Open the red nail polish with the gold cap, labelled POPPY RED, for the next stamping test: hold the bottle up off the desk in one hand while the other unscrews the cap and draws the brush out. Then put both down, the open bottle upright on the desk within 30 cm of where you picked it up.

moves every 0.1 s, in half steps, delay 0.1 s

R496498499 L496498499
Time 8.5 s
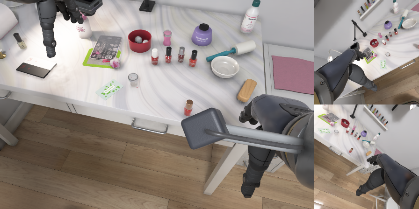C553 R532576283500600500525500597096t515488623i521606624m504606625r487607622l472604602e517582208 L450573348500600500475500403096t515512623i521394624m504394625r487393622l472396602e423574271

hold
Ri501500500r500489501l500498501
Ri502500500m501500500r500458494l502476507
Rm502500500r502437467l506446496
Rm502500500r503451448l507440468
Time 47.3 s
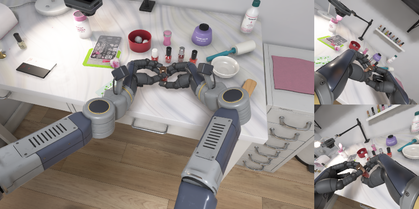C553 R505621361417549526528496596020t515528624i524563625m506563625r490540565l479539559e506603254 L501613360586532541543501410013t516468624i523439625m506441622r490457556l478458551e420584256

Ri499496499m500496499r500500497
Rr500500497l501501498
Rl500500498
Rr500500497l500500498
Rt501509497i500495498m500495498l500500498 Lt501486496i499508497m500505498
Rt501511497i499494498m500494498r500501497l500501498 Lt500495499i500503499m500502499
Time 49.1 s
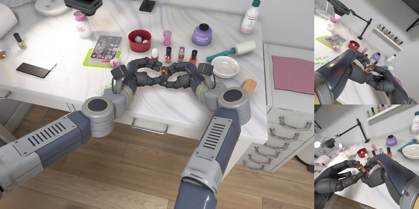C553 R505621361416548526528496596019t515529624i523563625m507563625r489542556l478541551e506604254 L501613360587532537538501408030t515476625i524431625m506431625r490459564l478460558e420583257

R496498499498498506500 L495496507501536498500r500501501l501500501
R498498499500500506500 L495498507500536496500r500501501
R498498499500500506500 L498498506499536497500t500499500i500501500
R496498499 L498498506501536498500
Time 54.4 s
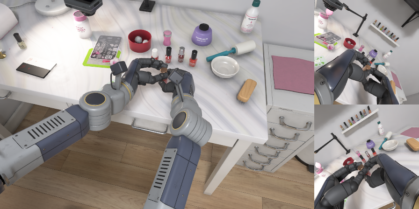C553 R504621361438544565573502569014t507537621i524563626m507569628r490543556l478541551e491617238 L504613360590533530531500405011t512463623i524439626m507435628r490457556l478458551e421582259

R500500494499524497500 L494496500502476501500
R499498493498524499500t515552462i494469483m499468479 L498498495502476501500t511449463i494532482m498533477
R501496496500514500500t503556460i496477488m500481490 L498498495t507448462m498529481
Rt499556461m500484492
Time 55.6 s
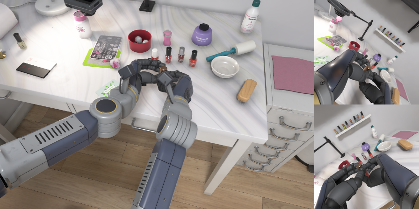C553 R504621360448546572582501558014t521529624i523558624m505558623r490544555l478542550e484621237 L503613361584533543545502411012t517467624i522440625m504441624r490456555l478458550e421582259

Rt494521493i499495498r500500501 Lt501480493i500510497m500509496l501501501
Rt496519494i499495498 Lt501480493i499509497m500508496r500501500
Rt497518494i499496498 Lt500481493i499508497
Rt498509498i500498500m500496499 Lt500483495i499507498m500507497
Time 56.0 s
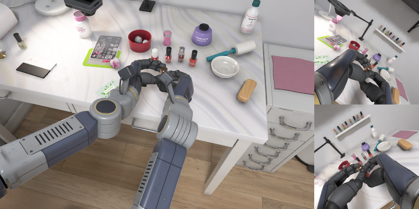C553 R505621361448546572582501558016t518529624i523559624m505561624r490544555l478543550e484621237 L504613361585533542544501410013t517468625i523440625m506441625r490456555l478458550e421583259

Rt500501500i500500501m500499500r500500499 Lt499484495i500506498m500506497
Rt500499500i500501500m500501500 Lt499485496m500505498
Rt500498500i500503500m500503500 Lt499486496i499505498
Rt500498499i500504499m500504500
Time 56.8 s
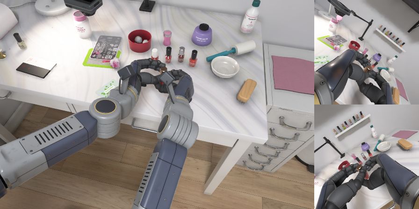C553 R505621360448545572582501558036t517520624i524570625m505571625r490542558l478541552e484621237 L503613361585533542544501410014t516468625i523440625m506439625r490457555l478458550e421583259

Rt499501500l501499504
R498498499500494500500t499501500m500501500r500500502 L498498499501508498500t499488497
R501498498498484499500i500501501l500500502e539480498 L497498501499522497500
R503496499495476496500r500500502 L495498502499532497500
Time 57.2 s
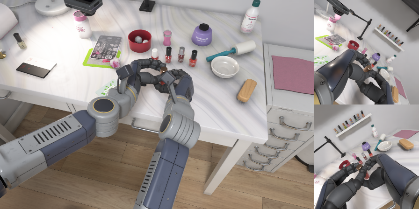C553 R505621360445546570579502561037t515520624i524572625m506573625r490541562l478540557e485620237 L504613361587532538540501408014t515468625i523440625m506439625r490457555l478458550e420583259

R503496499496474494500r500500502 L493498501501536496500
R501496498498474495500r500500502l501500501 L492498503501536496500
R501496498498474495500 L494498504500534496500e499504530
R501496498496474494500r500499501l501499501 L495498502500534496500
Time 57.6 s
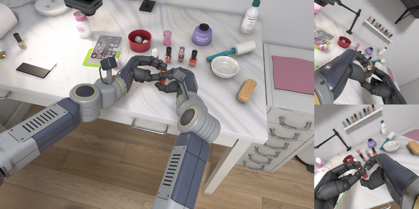C553 R505621360436549559568501573038t515520624i524573626m506573625r490541564l478540559e496614238 L503613361594530517517501402014t515469625i523440625m506439625r490457555l478458550e420585261

R503496497498474495500r500499501 L497496503500536496500
R503496499498474495500 L497498503499536497500
R501496498498474495500 L497498503499536497500
R497496501497474497500t500502500i500497500m500499500 L496498500499528497500
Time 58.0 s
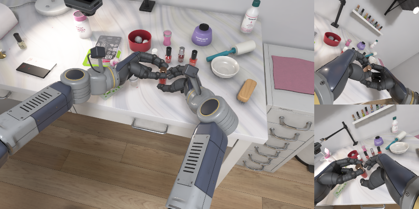C553 R506621359427554542550500587038t515520624i524573626m506573625r490540566l479539560e503609242 L503613361595527488487500401014t515469625i523440625m506439625r490457555l478458550e419586270

R494498504499474497500t500507499i500495499m500496499r500500499l500500498
R494496504500480500500t500502500i500498500m500499500r499500500l500501500
R496496500500490500500t500499500i500501500r500500501l500500501
Rt500497501r500500501l500500501
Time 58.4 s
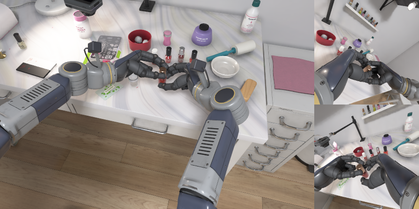C553 R505620360421555528534501594031t515524624i524570625m506571625r490540565l479539559e507604249 L503613360594526479478499402014t515469625i523440625m506439625r490457555l478458550e418587276

hold
Ri500501500
R496500499502500501500t500503500i500498500m500499500
R494498500506500500500t500507499i500496499m500497499r500500498l500500499
R492498499506500500500t500503500i500498500m500499500r500500499l501500500
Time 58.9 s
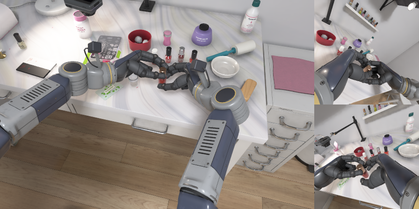C553 R505621360421554529534499594033t515523625i524570626m506571625r490540566l479539560e507604249 L503613360594526479479499402014t515469625i523440625m506439625r490457555l478458550e418587276

Rt500499500m500499500r500500501
R498498499t500498500r500500501
Rt500504500i500496500m500496500
Ri500494500m500495500
Ri500494500m500495500
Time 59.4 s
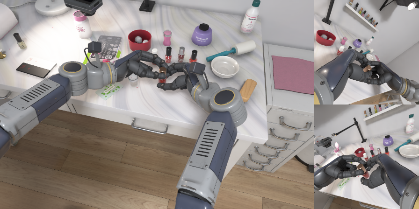C553 R504620360421554530534497594028t515525624i524568626m506569625r490540566l479539560e506605249 L503613360594526479479499402014t515469625i523440625m506439625r490457555l478458550e418586276

Rt500504500i500494500m500495500
Rt500499500i500494500m500498500
Ri500493500m500501500
Rt500505499i499496499m500498499 Lt501487496m500504498
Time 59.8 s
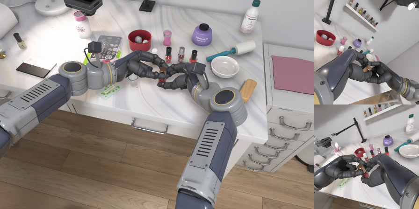C553 R504620360421554530534497594021t515528625i524564626m506564626r490540566l479539560e506605249 L503613360594526479478499402014t515469625i523440625m506440625r490457555l478458550e418587276

Rt501511497i499495497m500496498r500500498l500500498
R494498498500502500500t501514497i499493497m500494498r500500497l500500497 L498498499500498500500
R495498496500516500500t501512497r500500497e494510478 L497498497501486498500
R496498494500528500500r500500497l501500497 L496498494501472498500
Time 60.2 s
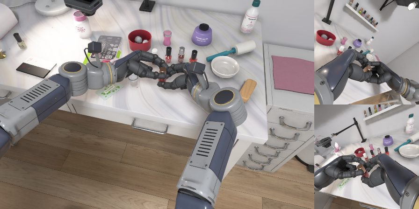C553 R504621360421554530534498594019t515529624i524563626m506564625r490540564l479539558e506605249 L503613360594527480479499402014t515469625i523440625m506439625r490457555l478458550e418586275

R496498490502534501500r500500497 L497498492501466498500
R495498491502534501500r500500497l500500498 L499496493501466498500
R493498495499534502500r500500497l500500498 L497498497500466500500
R493498495499534502500 L497498497500464500500
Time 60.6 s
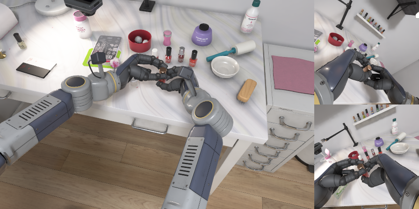C553 R504620359430553548556498583019t515530624i524563626m506564625r490540561l479539555e500611240 L503612360597525502502500400014t515468625i523440625m506439625r490457555l478458550e418587265

R493498495500534500500t500510497m500494497r500501497l500501498 L498498495501464498500
R493498495500534500500e460524486 L499498493501466498500
R493498495500534500500 L499498493498466499500
R495498496500532500500m499494498r499501499l500501499 L499498493500468500500
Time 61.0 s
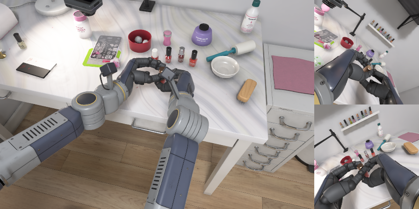C553 R504621360443553563573499568019t515530624i524563626m507564625r490541558l479540553e492617236 L503613360594525524525500403014t515468625i523440625m506439625r490457555l478458550e416591259

R497496497502520501500 L500498496501480498500
hold
R498498499r500502499l500501499
hold
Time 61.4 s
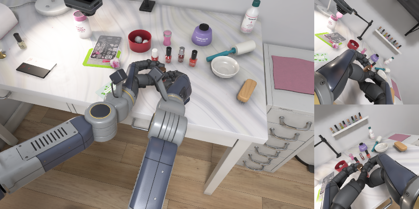C553 R504620359455552573585499553019t515529624i524562626m506564625r490542557l478541552e484621236 L503613360588524541543499410014t515468625i523440625m506438625r490457555l478458550e415592260

Lt500491498i500504499m500504499
Lt500497500i500501500m500502500
Lt500501500i500499500m500499500
Lt500502500i500498500m500498500
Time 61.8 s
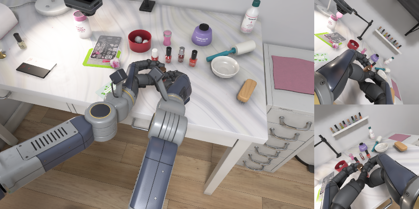C553 R504620359455552573585499553019t515529624i524562626m506564625r490543556l478542551e484620236 L503613360588524541543499410015t515469625i524439625m507438625r490457555l478458550e415592260

Lt500503500i500497500m500496500
Lt500504500i500495500m500495500
Lt500504500i500495500r500502504l500501504
Lt500502499r500501504l500501503
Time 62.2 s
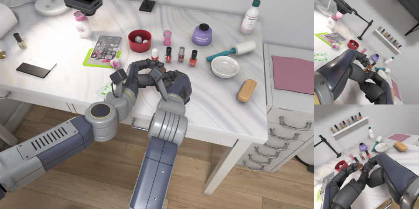C553 R504620359455552573585499553019t515529624i524562626m506563625r490543556l478542551e484620236 L503613360588524541543499410024t515473625i524435625m507433625r490457556l478458551e415592260

Lr500502506l501502505
Rt502511497m500494498 Ll500500503
R498498499500498500500 L496498499500502500500r500500502l500500503
R497498501498484499500 L496498500499514502500r500500502l500500502
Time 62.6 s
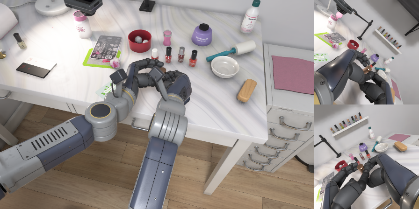C553 R504620359455552572584499553019t515529624i524562626m506563625r490543556l478542551e484620236 L503613360588525541543499409027t515474624i524432625m507432625r490460562l478460556e415592260

R501498503497470497500 L497498503499528502500r500500502
R504498501497466497500 L495494507501534503500r500501503l501500501
R504498501497464497500 L493494508500534504500r500500502l501500501
R501496503497464497500 L492496503500534504500r500500502e536432523
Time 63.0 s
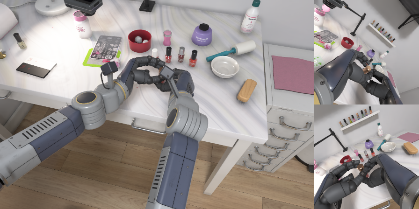C553 R504621360441554560571499570019t515529624i524562626m506563625r490543556l478542551e494615236 L502612361594527522523500403027t515474624i524432625m507432625r490460565l479460558e417589259

R500496504496464499500 L496498500499534502500l500501501
R500496504499464497500 L497498501499534502500
R499496504499464497500 L496498505499536502500
R499496504497464497500 L496498505500536504500e498486559
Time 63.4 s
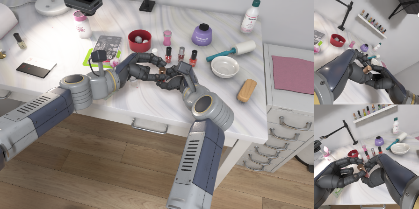C553 R504621360428557540549499587019t515529624i524562626m506563625r490543556l478542551e504607242 L502612360596528497497500400027t515474624i524432625m507432625r490460566l479461559e422578266

R499496504499466497500 L497496503500532504500
R497496501501480498500 L498496499499520502500
R496496499501494498500
hold
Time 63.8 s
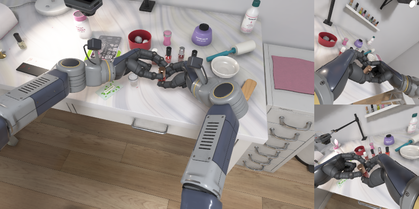C553 R504621360423558525531500595019t515529624i524562626m506563625r490543556l478542551e509601250 L502612361593531479478499402027t515474624i524432626m507432625r490460566l478461559e422576276

Lm499500500
L499500497i500501500
L499502497t501496500i500503500m500502500r500500499
L497504497499500497500t500497500i500504500r499500500
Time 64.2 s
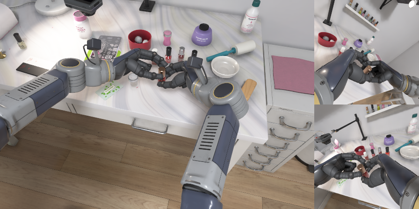C553 R504620360423558525531500595019t515529624i524562626m506563625r490543556l478542551e509601250 L502612361593531479478499402026t515474624i524433626m506433625r490460566l478461559e422576276

Lt500496501i500506500m500504501r499500500
Rt501512497i499495498 Lt500496500i500506500m500504500r500500501
Lt500496500i500506500m500505500r501500500
Lt500500499i500501500m500505500
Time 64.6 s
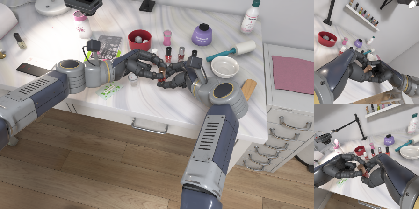C553 R504620360423558525531500595019t515529624i524561625m506563625r490543556l478542551e509601250 L501612360593529479478499402018t515470625i524438626m507436625r490460566l478461559e422577276

Lm500505500
Lt500495499i499505499m499500500
Lt501489498i499507498m499501498r500500498l500500499
Lt501486497i499508498m499503498r500500497l501500497
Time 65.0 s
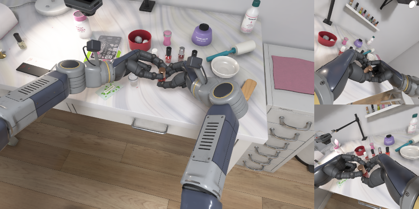C553 R504620360423558525531500595019t515528624i524561625m506563625r490543556l478542551e509601250 L502613360593529479478499402017t515471624i524440626m506439626r491460566l478461559e422577276

Lm500504498
R499498497500502500500 L499498497500498500500r500500497l501499497
R498498495500514500500 L497498497500486500500i498508497r500500497
R497498492500528500500i500496499m500494497e491518462 L496498494500472500500l500500498
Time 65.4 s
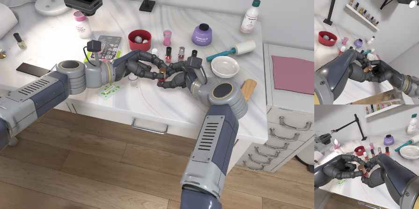C553 R504620360423558526531500595019t515528624i524561625m506563625r490543556l478542551e509601249 L502613360593530480479499402015t515469624i525440626m507438625r491460563l479461556e422577275

R497498492500536500500 L497496490500464500500r499500497l500500498
R497498492501536498500 L497496490500462500500t501489497l500500498
R494498493501536498500 L498498495500464500500t501488497r500499497l500499498
R493498495500536500500 L498498495500464500500t501490497i499507498l500499498
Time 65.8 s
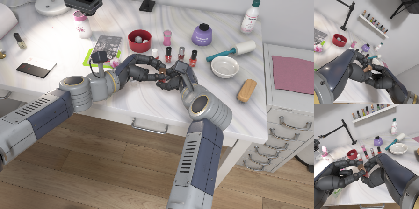C553 R504621360432559544553499585019t515529624i524562625m507563625r490543556l478542551e505606240 L502613360595530503503499400015t515469624i524440626m507438625r490460559l479460553e423577264

R493498495500534500500 L498498495500464500500t501491498m500503499
R493498495500534500500t501509498e466528489 L501498492500464500500i499506498r500499499l500499499
R493498495500536500500t501508499m499495499e457532496 L501498492500464500500
R493498495500534500500t501508498m499495498e449532503 L499498493500466500500t501493498i499505498m500502499
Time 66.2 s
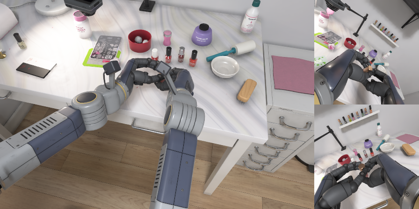C553 R504620360446558560574499567018t515529624i525562626m506563624r490543556l478542551e498612236 L502612360591530528530499405016t515470625i524440626m507438625r490459557l478459551e420584257

R496498499501520498500t502510498 L498498495500478500500t501498500i500501500m500501500
R498498499501508498500t502511497i498494499m500494498 Lt501501500i500499500m500499500r500501500l500501500
R499498497500502500500t502508498i499495499m500496499 Lt501502500i500498500m500498500
Lt500504500i500497500m500497500
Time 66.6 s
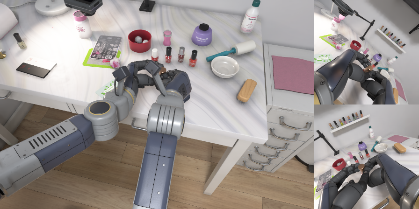C553 R504620359457558569584498554018t515529624i524562626m506562624r490543556l478542551e491617236 L502613359585531543545499411018t515471625i525439626m507437625r491459557l478459551e418587257

Rt501508498i499495498 Lt500505500i500496500m500496500
Lt500505500i499494500r500501502l500500502
Rt501510497m500496498 Lr500499505l501501505
Rt501511497i499494498 Lr500500505
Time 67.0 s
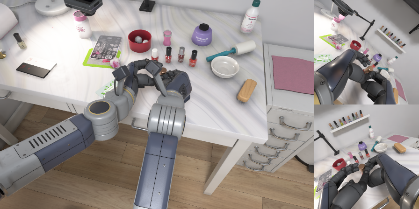C553 R504620359457558569584499554018t515529624i524562626m506562625r490543556l478542551e491617236 L502613360585531543545498411026t515474625i524433626m507433625r491460558l478460552e418587257

Rt501512497m500495498
R497498501500498500500 L499498497500502500500i500500499r499500502l500500502
R497498503498484499500 L498498499500516500500t500503499r499500502
R499500502498470499500 L497498501500530500500t499504500r500500502l500500502
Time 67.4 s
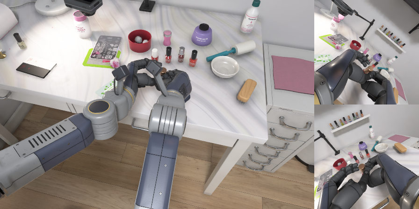C553 R503620359455558568583499556018t515529624i524562626m506562624r490543556l478542551e491617236 L502613360586531541543498410027t515474624i524432625m507433625r490460563l479460557e418587257

R504498501500466500500 L496498505500534500500r500500502l500500502
R506498502500466500500 L493498506501534498500m499500500r500500502
R505498504500466500500 L493498506503536499500t500499500
R501498503500464500500t501510498i499495499e541462523 L496498505502536501500t500497500
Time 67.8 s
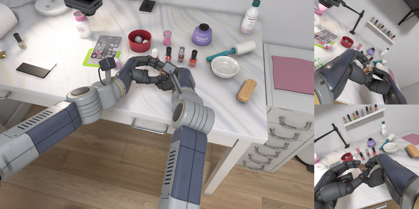C553 R504621360439559553565499576018t515529624i524562626m506562624r490543556l478542551e503609236 L502613360594530517518498402031t515478624i524432625m506433625r490460565l478461559e422580258

R499496502500464500500t501508498m500496499 L496498505500536500500e511458558
R501496503500464500500 L497498503501536498500t500498500
R500496504500464500500 L499498504501536498500
R499496504500468500500 L498500506500534500500t500499500
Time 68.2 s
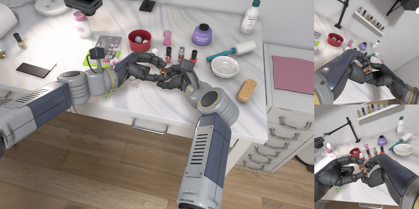C553 R504621360428559537545500589018t515529624i524562626m506562625r490543556l478542551e510602242 L502612360595530494494499400028t515475624i524432625m506433625r490460566l478460559e424571269

R497496501500480500500 L497498503500522500500
hold
Lm500498501
Rt501511497m500496498
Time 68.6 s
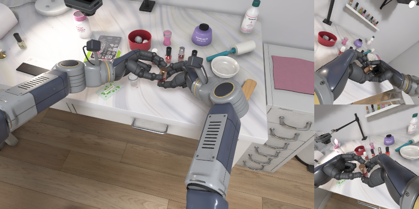C553 R504621360423558525530500595018t515529624i524562626m506562625r490543556l478542551e511598249 L501613361593530479478499402026t515474624i524432625m506434625r490460566l478460559e423572277

Rt502514496i499493498m500494497 L501498498499500502500i500499500
Rt502516495i499492497m500493497 L505498498500500515500t500495499i500501500m500501500e506480502
Rt502516495 L510496496505500526500t500499500m500500501
L507494494503500519500t500496499m500501500
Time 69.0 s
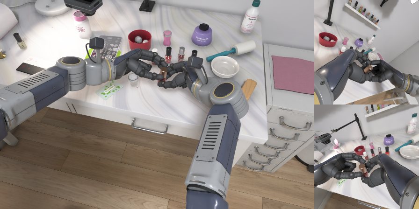C553 R504621360423558525531500595017t515530624i524562626m506562624r490543556l478542551e511599248 L502613360591537479478498402024t515472624i524432625m506434625r490460566l478460559e424570277

Ri499492498 Lt500502501m500498501
hold
Lt500498501i500503501m500502501
L501500496t500494500m500503501
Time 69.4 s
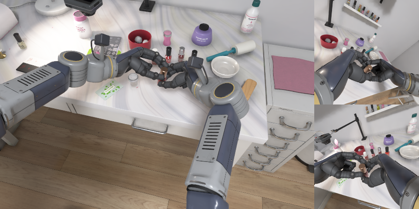C553 R504620360423558525531500595017t515530624i524562626m506562624r490543556l478542551e511599248 L503612360588542480479498402024t515473625i524433625m506434625r490460566l478460559e424568276

Lt500494500i500505500m500504501
Lt500494499i500507499m500505500
Lt500498500i500502500m500501500
Lt501492498i499503499m500502499
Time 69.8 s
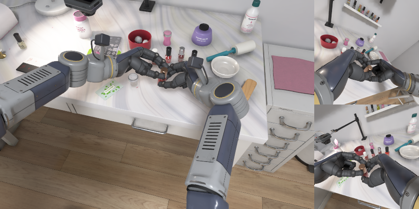C553 R504621360423558525531500595017t515530624i524562626m506562624r490543556l478542551e511599248 L503612360588542480479498402017t515469625i524438626m506438626r490460566l478460559e424568276

Lt501485495i499506498m500505498r500500497l501500498
Lt502482494i499508497m500507497
R496496500500502500500 L501500496501498498500r500500497l501500497
R494498498500514500500 L500500496501486496500r500500497
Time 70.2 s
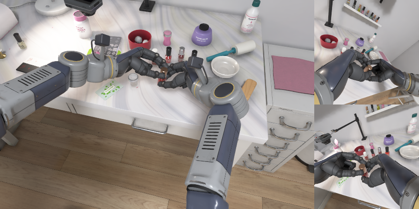C553 R504620360423558525531500595017t515530624i524562626m506562624r490543556l478542551e511599248 L503612360589542480479498402015t515467625i524438625m507438625r490460563l479460557e424568276

R494500493502528501500 L497500492503472493500l500500498
R496498490501534503500e488522454 L496498490504466491500r500500497l500500498
R497498492501536503500e488516459 L495498491503464493500
R496500494501536503500t501513496i499493498m500494498 L495498496501464492500r500499497l500499498
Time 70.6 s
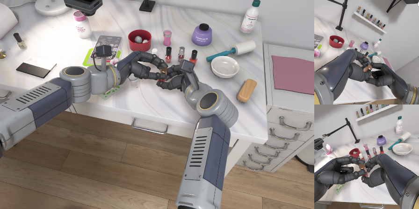C553 R504620360429557541550500587017t515530624i524562626m506562624r490543556l478542551e509602241 L503612360593538499499501400015t515467624i524438625m507437625r490460560l479460554e425570268

R493500495501536503500t501512497i499494498m500495498 L495500496501464492500
R493500495502536501500 L495500496501462492500t502486496i499507498m499506498r500499498l500499498
R494498493502536501500 L496498494501462492500t502489496i499506498m499505498r500499498l500499498
R494498493504534501500i498492498 L497500492499464491500
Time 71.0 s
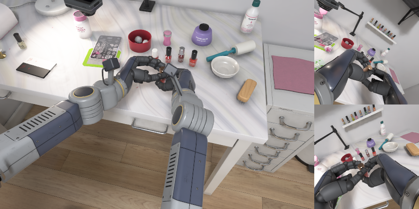C553 R504621360442556559572500570018t515530624i525563626m506563625r490543556l478542551e505607234 L502613360591533525527501404015t515467625i524438625m506437625r490459557l478459552e422580258

R496498494504532501500t501513496i498491497m500493497e442542499 L499500493499468491500t502487496m500506498r499499499
R497498497502522501500t501515496 L497498497500480496500t502488497i499505499m500505499r499498499
Rt502516495m500492497
Rt502511497i499494498m499495498 L498498499m500505498
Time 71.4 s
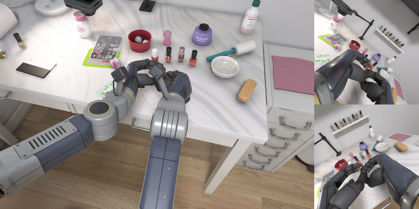C553 R504621359454554571584500554017t514530624i524562626m506562624r490543556l478542551e494615234 L502612360586529542544499410015t515468624i524437626m506437625r490457556l478458551e418588257

Li499506498
Lt501491498i499504499m500504499
Lt500497500i500501500m500501500
Lt500501500i500499500m500499500
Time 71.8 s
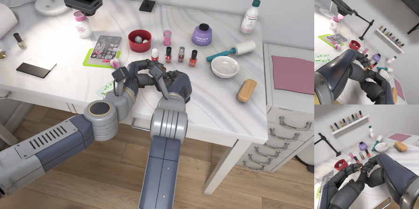C553 R504621359454554571584500554018t515530624i524563626m506562624r490543556l478542551e493616234 L502613359586529542544499410016t515468625i524437626m507437625r490457556l478458551e418588257

Lt500502500i500498500m500498500
Lt500503500i500497500m500497500
Lt500503499i500495500m500495500
Lt500504499m500497500r500502504l500501504
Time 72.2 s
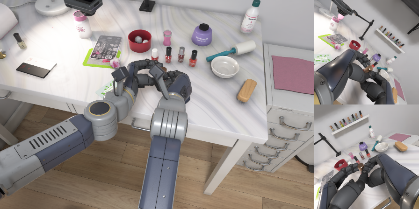C553 R504621359454554571584500555018t515530624i524563626m505562624r490543556l478542551e493616234 L502613360586529542544499410023t515472625i524434626m507434626r490457556l478458551e418588257

Li500498500r500501504l500501503
R498498499500498500500 L496498499500502500500r500502507l501502506
R497498501498484499500 L497498501500514500500i500501500r500500504l501500503
R501498503497470497500 L497498503500528500500t500500501r500500503l500500503
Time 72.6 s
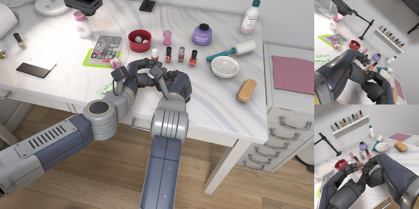C553 R503621359452554569582500557018t515530624i524563626m505562624r490543556l478542551e494615234 L502613360587530540542499409028t515474624i524432626m507432626r490459562l478460556e418588257

R504496501498464495500t501512496i499493498 L496496505500534500500r500500502l500500502
R504496501498464495500t501514496i499492498m500494498 L496496505502536501500r500500502
R501496503498464495500t501515496 L496498505502536501500r500500502
R499496504497464497500t501516495i498491497m500493497 L496498505500536500500l501500501e521448545
